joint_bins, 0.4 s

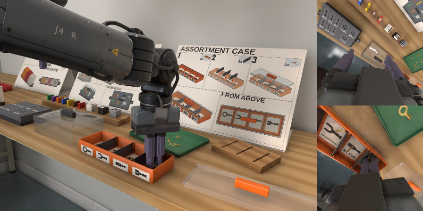R joints -21 -4 15 100 -8 -79 -52, 281 -316 23, 0 0 -100, 68 -73 0, 8. L joints 5 3 -27 104 16 -108 32, 419 100 193, 0 0 -100, 34 -94 0, 94. Torso joints 678. Base. Camera -142 -516 281, 88 40 -27, 42 -91 2

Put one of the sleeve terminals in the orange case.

128 130 125 124 130 133 130 63 128 128 128 128 128 128 128 255 128 128 128 128
